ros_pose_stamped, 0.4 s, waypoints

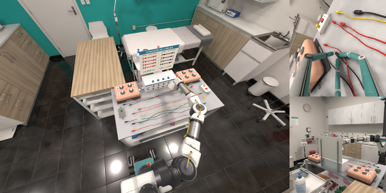R 703 -683 22, 10 -76 -65, -9 64 -76, 20, tips 0 -23 200, 11 7 199, -11 6 200. Base. Camera 151 -29 969, 53 -14 -84, -27 -96 0
pose: {position: {x: 0.7031, y: -0.6835, z: 0.0222}, orientation: {x: -0.062, y: 0.905, z: -0.419, w: 0.028}}
gripper: {position: 0.0196}
thumb: {thumb_x: 0.0000, thumb_y: -0.0227, thumb_z: 0.1998}
index: {index_x: 0.0114, index_y: 0.0066, index_z: 0.1993}
middle: {middle_x: -0.0111, middle_y: 0.0063, middle_z: 0.1997}
base: {forward: 0.0000, left: 0.0000, turn_left: 0.000}

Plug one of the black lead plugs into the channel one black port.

pose: {position: {x: 0.7036, y: -0.6857, z: 0.0129}, orientation: {x: -0.062, y: 0.905, z: -0.420, w: 0.029}}
gripper: {position: 0.0194}
thumb: {thumb_x: 0.0000, thumb_y: -0.0226, thumb_z: 0.1999}
index: {index_x: 0.0110, index_y: 0.0068, index_z: 0.1994}
middle: {middle_x: -0.0110, middle_y: 0.0063, middle_z: 0.1997}
base: {forward: 0.0001, left: 0.0000, turn_left: 0.000}
